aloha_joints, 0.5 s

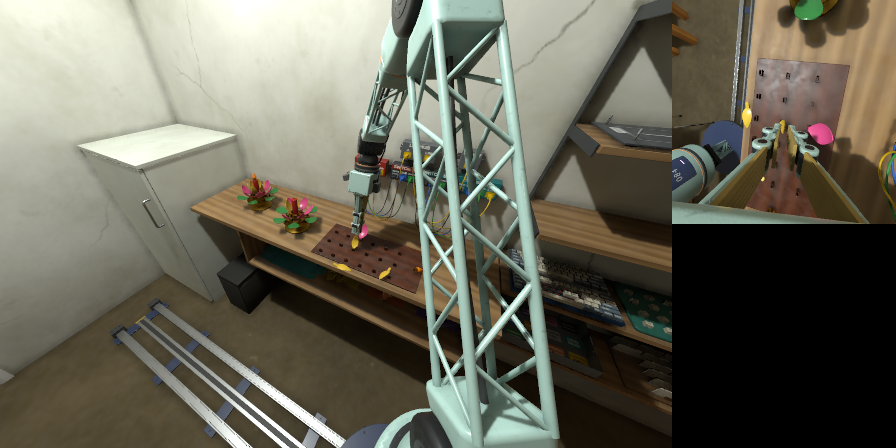R joints 15 36 102 8 52 -62, 724 -151 113, -13 15 -98, 65 -73 -20, 13. Torso joints 18. Base. Head -20 37. Camera 62 181 682, 75 -27 -60, -34 -94 0
[0.267, 0.630, 1.781, 0.140, 0.906, -1.087, 0.07, 0.018, 0.000, 0.000, 0.000, -0.344, 0.640]

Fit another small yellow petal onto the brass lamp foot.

[0.264, 0.656, 1.810, 0.148, 0.852, -1.095, 0.07, 0.018, 0.000, 0.000, 0.000, -0.344, 0.641]
